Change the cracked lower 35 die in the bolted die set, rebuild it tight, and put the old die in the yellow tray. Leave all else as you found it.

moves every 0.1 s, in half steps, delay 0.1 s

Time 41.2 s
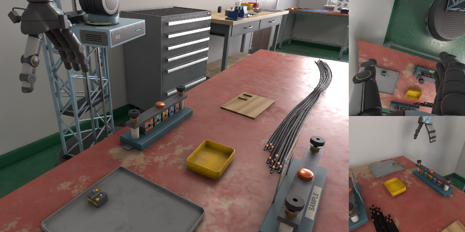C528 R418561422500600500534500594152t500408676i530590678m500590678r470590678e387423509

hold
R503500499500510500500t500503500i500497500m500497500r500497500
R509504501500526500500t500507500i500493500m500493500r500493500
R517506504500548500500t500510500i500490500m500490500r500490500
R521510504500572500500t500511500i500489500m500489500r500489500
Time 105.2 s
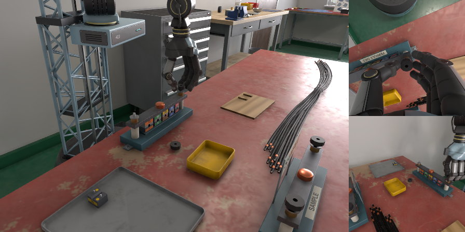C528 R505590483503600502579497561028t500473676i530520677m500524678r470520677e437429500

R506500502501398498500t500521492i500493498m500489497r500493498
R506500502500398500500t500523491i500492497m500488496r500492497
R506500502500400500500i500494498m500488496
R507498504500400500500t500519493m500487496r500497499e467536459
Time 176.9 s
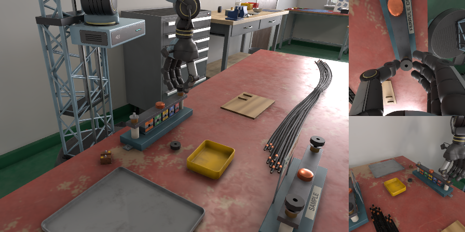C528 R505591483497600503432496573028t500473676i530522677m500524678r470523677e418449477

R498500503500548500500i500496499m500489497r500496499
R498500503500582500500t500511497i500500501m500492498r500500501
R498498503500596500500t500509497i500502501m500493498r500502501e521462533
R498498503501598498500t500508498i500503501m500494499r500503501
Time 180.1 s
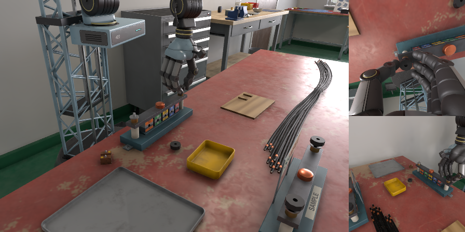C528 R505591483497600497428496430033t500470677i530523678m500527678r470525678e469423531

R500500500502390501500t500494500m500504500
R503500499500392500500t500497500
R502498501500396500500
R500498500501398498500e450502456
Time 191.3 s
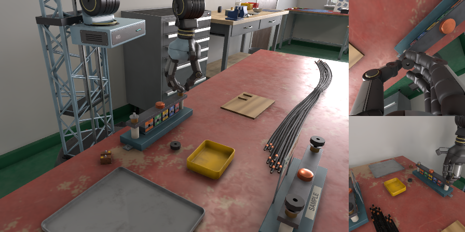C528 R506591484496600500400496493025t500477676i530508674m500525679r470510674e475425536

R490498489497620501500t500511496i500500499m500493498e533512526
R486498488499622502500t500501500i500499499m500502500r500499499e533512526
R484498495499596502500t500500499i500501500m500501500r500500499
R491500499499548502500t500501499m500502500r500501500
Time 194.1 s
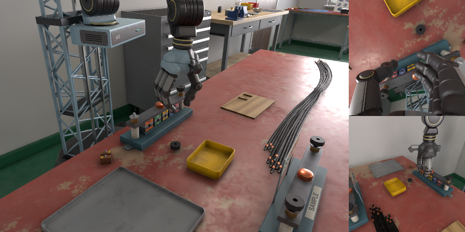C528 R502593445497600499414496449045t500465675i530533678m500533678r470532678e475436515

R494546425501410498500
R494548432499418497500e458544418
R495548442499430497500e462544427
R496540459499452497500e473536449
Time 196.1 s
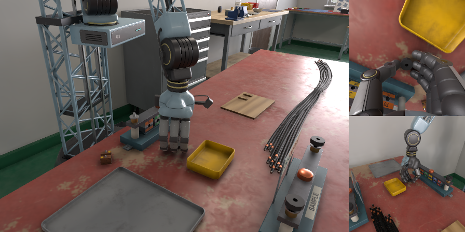C528 R501615423500600498488498401028t500473675i530520677m500525678r470520677e466455487

R497476501500486500500t500522491i500492497r500492497
R490462505500456500500t500517494i500494499m500476493r500495499
R478458507500426500500t500513496i500498500m500473492
R476460508500410500500t500511497
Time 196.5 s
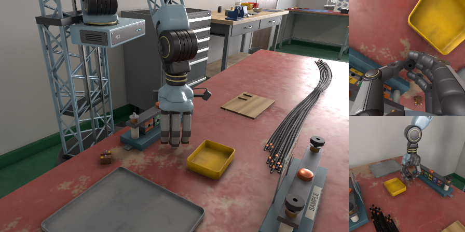C528 R499609423500600497512497401026t500482673i530510674m500531680r470510674e463452487

R474462507502406501500t500510497i500501501m500479494r500501501
R473466509502404501500t500508498i500502502m500481495r500502502
R473470509503402499500t500506498i500504502m500483495r500504502e419486485
R473472509503402499500t500504499i500504502m500484496r500504502e419490485
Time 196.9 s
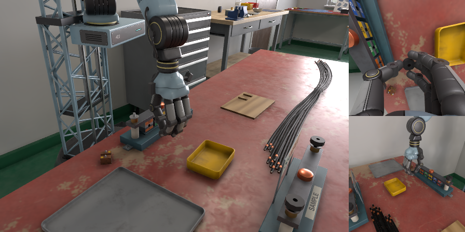C528 R494601425502600498575497433026t500479675i530511675m500529680r470511675e448445486

R474472507500404500500t500502499i500504501m500486496r500504501e424492488
R477474509500406500500t500502500i500504501m500487497r500504501
R476476508502408501500t500502500
R477476506502408501500t500503499m500487496
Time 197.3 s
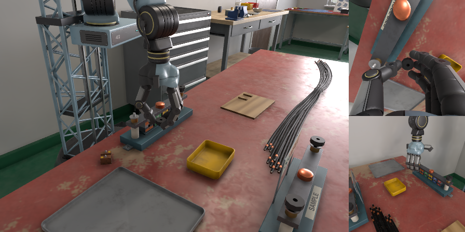C528 R488595427502600499600498500027t500476676i530515677m500526679r470515677e431443483

R476476508503406499500t500505498
R475478510503406499500m500489497
R476480508500408500500t500507498
R478480507500408500500t500509497i500499500m500488497r500499500e438508493
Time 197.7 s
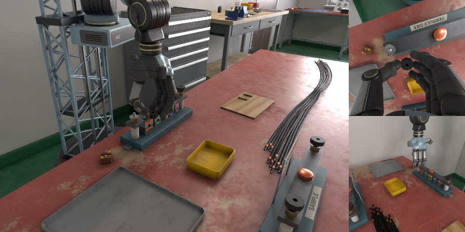C528 R482590429502600502575497566027t500474676i530516677m500525679r470516677e417443482

R476480508500410500500t500510497m500488496e439512491
R474482507500410500500e442512493
R477484509502410501500m500487496e447514494
R477486509502410501500t500508498m500489497e448516495
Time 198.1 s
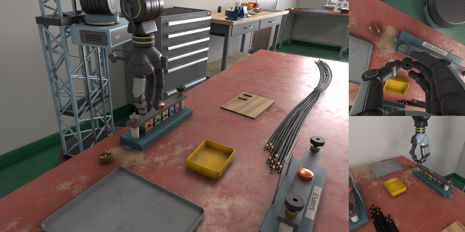C528 R477586430500600502516498599027t500475676i530515677m500525679r470516677e404445481

R477488506500410500500t500507498e448516495
R477490509500412500500e451518494
R483500508500428500500t500506498i500501500r500501500
R488506504500452500500m500489497
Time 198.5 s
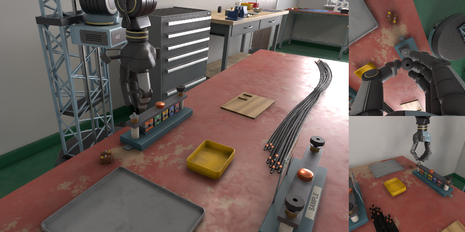C528 R472584432499600502452497587027t500475676i530515677m500525679r470516677e393448479

R493506503500476500500
Rm500488496
hold
hold
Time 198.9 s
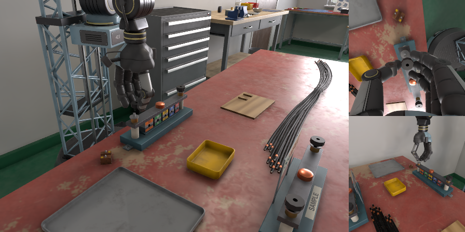C528 R471585433499600502438498578027t500475676i530516677m500525679r470516677e390450479

Rt500508498i500499500m500487496r500499500
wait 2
R494502491500496500500
R489504483500494500500m500489497
R489506483t500507498i500501500
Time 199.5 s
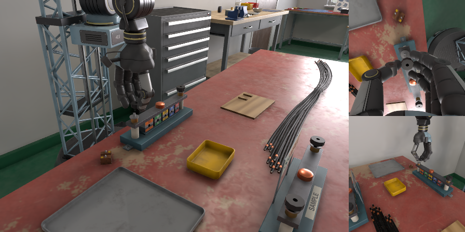C528 R470585432498600502437498578027t500475676i530515677m500525679r470516677e389451478

R495506490500498500500t500506498r500501500
R498512496m500489497
R498516499
R500516500m500488496
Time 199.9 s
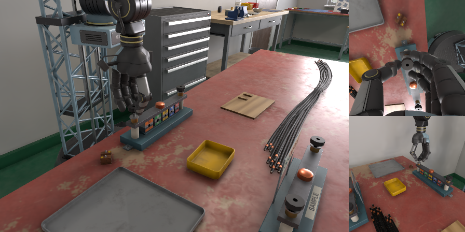C528 R469587429499600502436498577027t500475676i530516677m500525679r470516677e389453477

R499516502
Rt500508498i500499500r500499500
R499502502t500510497m500488497
Rt500512497i500498500r500498500
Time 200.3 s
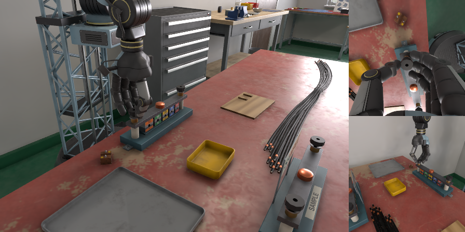C528 R469589429499600502436498577027t500474676i530516677m500524678r470516677e389454476

hold
R499504502500506500500t500510497
R499504502502540501500t500509497i500501500m500489497r500501500
R496506502503576502500t500507498m500490497e523486505
R496506502503592502500i500502500r500502500
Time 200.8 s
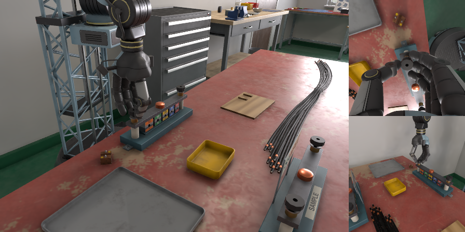C528 R469589429499600502446497584027t500474676i530514677m500524679r470515677e391453477

R496506502502596501500t500506498
R496506502502598501500t500509497m500490497
R496504502500598500500t500511497i500499500m500489497r500499500
R498506503500600500500t500513496i500497499m500488496r500497499
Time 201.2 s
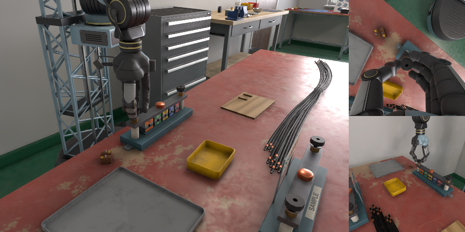C528 R469590429500600504513496599027t500473676i530516677m500523678r470516677e398447480

R497504505500600500500t500514496m500487496e537476517
R497504505503600499500t500513496
R497506505503600499500t500506498i500501500m500494498r500500501
R498506506500600500500t500499500m500499500r500502501
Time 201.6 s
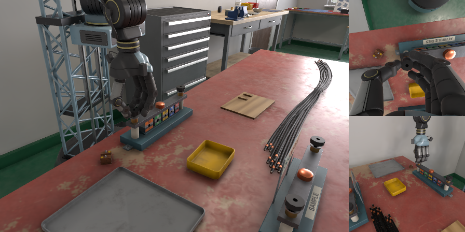C528 R469590429503600503577496564026t500475676i530514676m500524678r470514676e405441484

R499504504500600500500t500498500i500502501m500499500
R501504503500600500500i500502501m500499500r500502500
R499502502500600500500m500499500
R499498502499600502500i500501500
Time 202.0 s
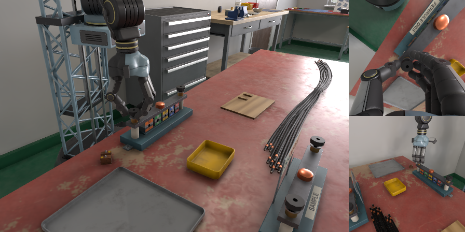C528 R469591429505600500600495494030t500473676i530515677m500526679r470516677e416436489

R500498500499598502500e555486522
R499500497500598500500m500497499
R498500499500598500500
R499500502499598502500m500496499
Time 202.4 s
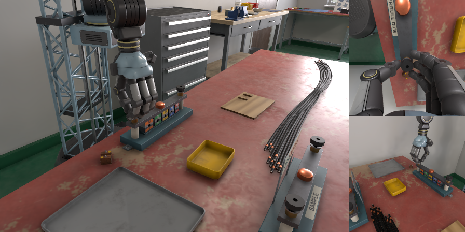C528 R469590429503600497568496427031t500472676i530516677m500527679r470516677e428433494

R501500503499598502500
R500500500500600500500t500501500m500496499
R498500499500598500500t500502500m500495499
R499500502499598502500
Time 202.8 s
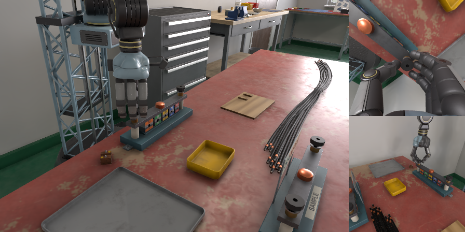C528 R469591429500600496500496400030t500473676i530516677m500526679r470516677e441431499

R501500503499600502500e553504518
R502500501499602502500t500503500m500496499
R501500498499602502500
R501500498499602502500
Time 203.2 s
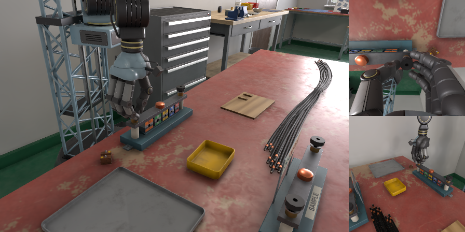C528 R468591429497600497431496428029t500472676i530516677m500524678r470517677e453432502

R498500499499604502500t500505499
R498500496499604502500
R498502496499602502500t500506499m500498499e544516510
R497502498499602502500t500507498
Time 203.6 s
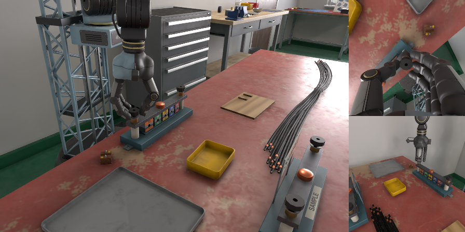C528 R469590430496600501400496498029t500471677i530516677m500523678r470517677e465436506

R494502498499604502500t500507498
R494502498499604502500t500508498m500499499
R493502500499604502500t500509497
R493502500499604502500t500505497i500504500m500503499r500504500e537520510
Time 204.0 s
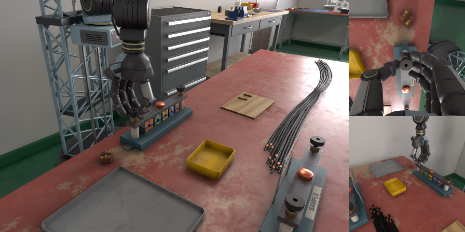C528 R469590429497600503428496569029t500471677i530516677m500524678r470517677e474440509

R495502504499602502500t500501498i500511501m500508500r500511501
R495500504502548501500t500498498i500514501m500510500r500513501
R496498502502464501500t500498498m500506501r500511501
R497498501500412500500t500498498
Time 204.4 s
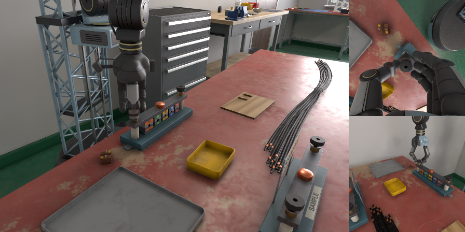C528 R469590429499600504482496598036t500470676i530525678m500530677r470525678e481443510

R499498502501396498500t500498499i500503500r500503500
R501498503503396499500t500498499
R501500503502396501500t500499500r500501500
R502500501500396500500
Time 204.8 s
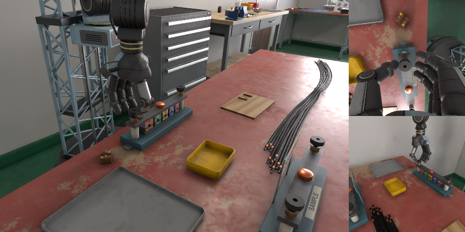C528 R468590429497600503422495562042t500467674i530531678m500532678r470531678e473439508

R500500500501396498500t500499501
R500500500501398498500e446482484
R500500500500398500500t500500501
R500500500500398500500
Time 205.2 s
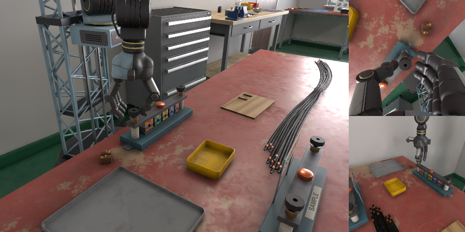C528 R469590429496600500401496488043t500466675i530531678m500532678r470531678e463435506

R502500501501398498500
R500498500503398499500
R500498500503398499500
R500500500501400498500e439492479
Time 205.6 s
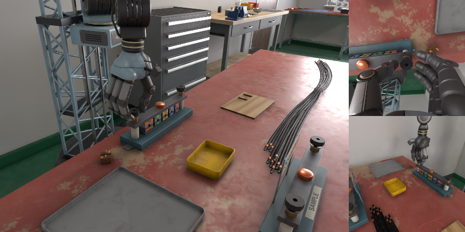C528 R468590429497600497438495421043t500466675i530531678m500532678r470531678e452432503

R500500500501402498500
R500500500501402498500
R500500500500402500500
R500500500500402500500
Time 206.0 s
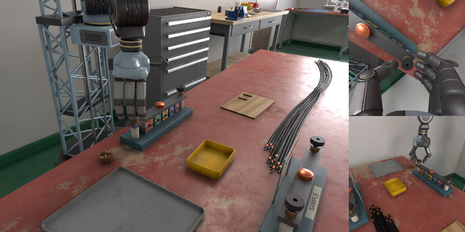C528 R469590429500600496510496401043t500466675i530531678m500532678r470531678e440431498

R500500500501402498500e434508476
R500500500501402498500
R498498499501402498500
R502500501503402499500
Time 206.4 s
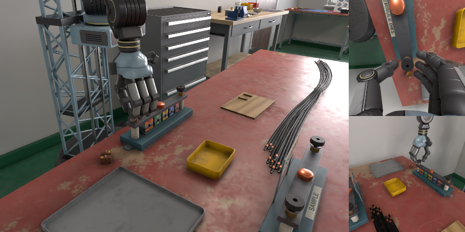C528 R469590429503600497575496434043t500466675i530531678m500532678r470531678e428432494

R500502500500402500500
R500500500500402500500
R502500501501402498500e443524474
R500500500501402498500
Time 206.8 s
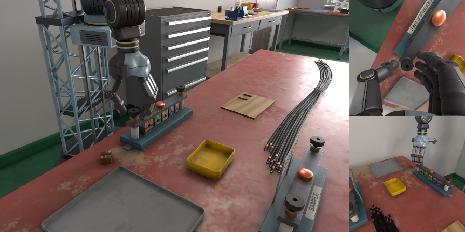C528 R469590429504600500600496503043t500466675i530531678m500532678r470531678e416436489

R498500499500402500500
R500500500500402500500e453530477
R500500500500402500500
R498500499500404500500
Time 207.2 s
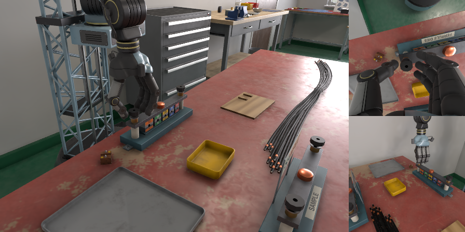C528 R469590429503600503571496570043t500466675i530531678m500532678r470531678e405442484

R502500501500402500500t500501500i500499500m500498500r500499500e460532476
R502500501500404500500t500504500i500495500m500495500r500495500
R500502500500406500500
R502500501500406500500t500504500m500495500r500495500e467534481
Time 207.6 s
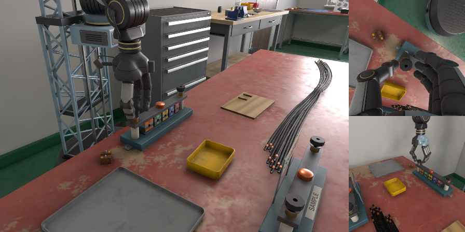C528 R469590429500600504505496600040t500467675i530530678m500531678r470530678e396448479

R500500500500406500500t500504500i500495500m500495500r500495500
R498500499500418500500t500504500
R502500501500454500500t500504499i500499499m500498499r500499499
R502500504500486500500t500513496i500495498m500494498r500495498
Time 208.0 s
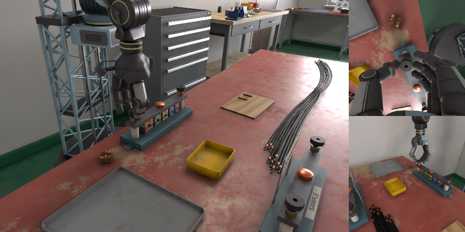C528 R468590429497600504441496580031t500470676i530525678m500525678r470524678e390454476

Rt500522491i500491496m500489496r500490496
Rt500524491i500490497m500488496r500490497
R501500506500514500500i500492498m500487496r500492498
R500500507500548500500t500521493m500486496
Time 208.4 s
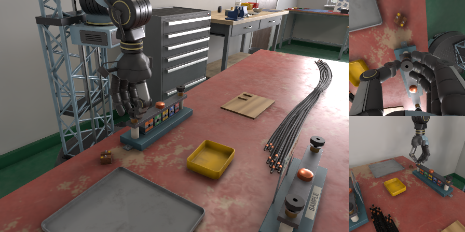C528 R469590429497600503435496576028t500474675i530517675m500525678r470516675e389455475

R500500507502580501500t500517494i500499500m500486496r500499500e524476511
R502500508502594501500t500515495i500502501m500488497r500502501
R502500508500598500500t500513496i500503502m500490498r500503502
R503500507500600500500t500511497i500504502r500504502
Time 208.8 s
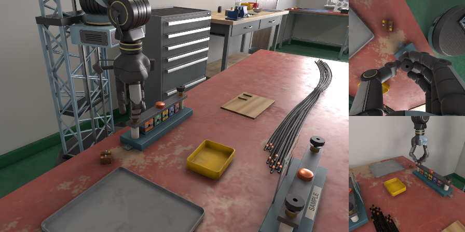C528 R468590429499600505479495598028t500474675i530514674m500525678r470513674e394451477

R503500507500600500500t500510497e535470520
R501500506500600500500t500509498i500503501m500492498r500503501
R502500504500600500500t500507498i500503501r500503501
R502502504500600500500m500493498
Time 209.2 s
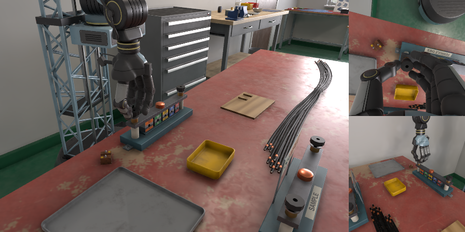C528 R468590429502600504550496586029t500473675i530517676m500525678r470517676e401444482

R502502504500600500500t500506498r500502500
R503500502500600500500
R502500501500600500500i500501500e548476522
R502500501497600501500t500509498i500499500m500492498r500499500
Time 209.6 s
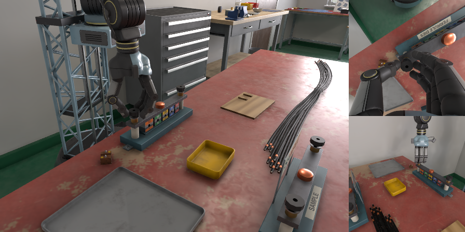C528 R469590429504600502595496530029t500473675i530519677m500525678r470519677e412438486

R502502501499600502500t500511497i500498500m500491498r500498500
R502500501500598500500m500490498
R500500500500598500500e549488520
R500500500499600502500t500508498m500492498
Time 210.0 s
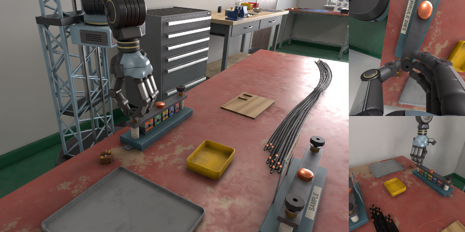C528 R469590429504600499590496458028t500474675i530518677m500526678r470518677e423434492

R498502499499600502500t500504499i500502500m500492498r500501500
R498502499499600502500t500503499m500493498r500502500
R498502499499602502500t500502500i500503501r500503501
R497502498499602502500m500493499
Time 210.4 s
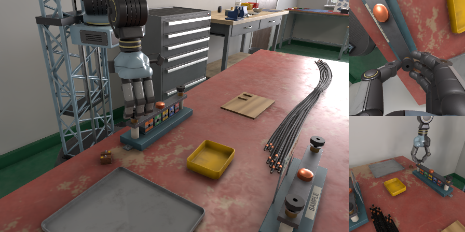C528 R469590429502600496536496407029t500475675i530519677m500527679r470518676e435432496

R496502499499600502500t500503499m500491498
R494502501499600502500e551504517
R499500502499602502500t500504499i500499500m500494499r500499500
R498500499499602502500t500503499
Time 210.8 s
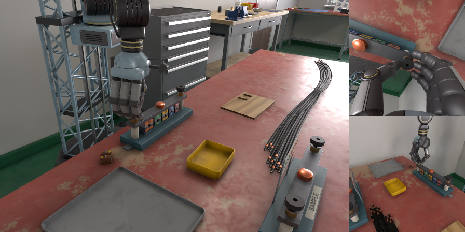C528 R469590429498600496461496408028t500474676i530520678m500525678r470520677e447432501

R500500500499600502500i500500499
R498500499497600501500t500503499i500501500r500501500
R498502499497602501500
R498502499499602502500r500501500e546516511
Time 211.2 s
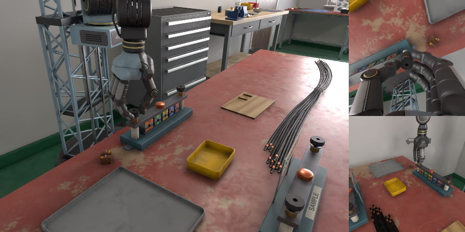C528 R469590429496600499408496461028t500473676i530520677m500524679r470519677e459434505

R497502501499602502500t500506499i500499500r500499500
R496502499499604502500t500507499m500495499
R496500499499604502500
R496502499499602502500t500508498m500496499
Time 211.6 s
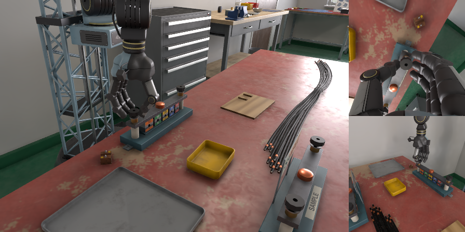C528 R469590430496600502407496537028t500472676i530520677m500522678r470520677e469437508

R493502500499602502500t500504499m500498499
R493502500500602500500t500500499m500500499e536520507
R492502502500570500500t500499500i500501500m500501500r500501500
R494502501502490501500i500502500r500502500
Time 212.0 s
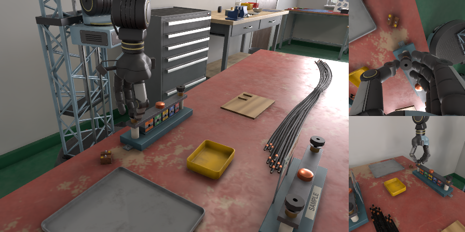C528 R470590429499600504460496592028t500471676i530520677m500522678r470519677e479442510

R498502503502424501500t500499500m500502500
R499502502502400501500i500503500m500502500r500503500
R501500503502394501500t500496499i500506500m500506500r500506500
R503500502503392499500t500494499i500509500m500508500r500510500e449478486
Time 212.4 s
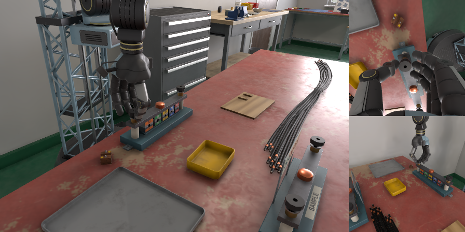C528 R468591429497600503431495572033t500468677i530522677m500524678r470521677e475440509

R501500503501392498500r500509501
R498500499501392498500t500498500i500506501
R502500501501394498500t500501500
R502500501501396498500t500503500
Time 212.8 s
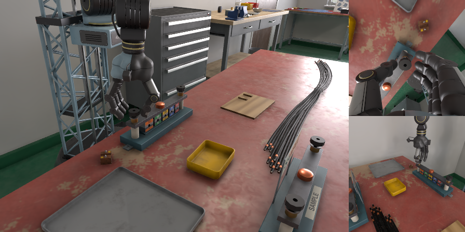C528 R469591429495600500400495499045t500463676i530530678m500531678r470530678e465436506

R500500500500398500500
R501498498500400500500
R502500501503400499500
R499500502503400499500e438492478
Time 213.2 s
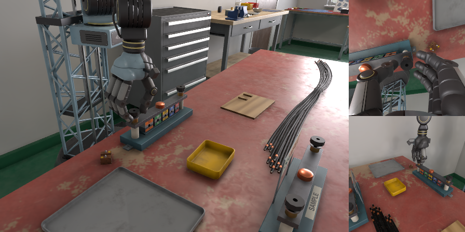C528 R469591429496600497430495429043t500465676i530531678m500532678r470531678e454433503

R500500500501400498500
R500498500501400498500
R500500500501400498500
R500500500501400498500
